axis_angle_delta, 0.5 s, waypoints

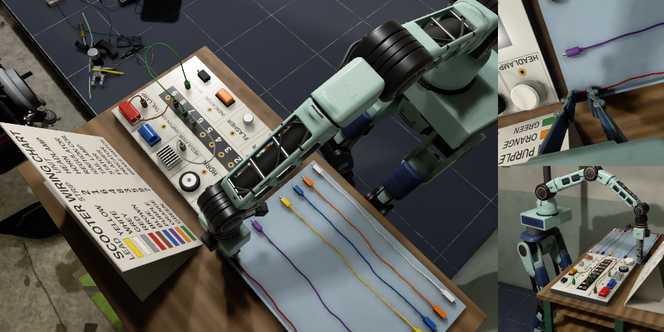R 669 75 41, 1 0 -100, -20 98 0, 25. Base. Camera 729 269 945, -21 -35 -91, -87 50 1

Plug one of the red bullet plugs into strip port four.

position: -1.0 -0.2 0.1; rotation: -0.61 0.79 -0.07 0.2; gripper: 0.0
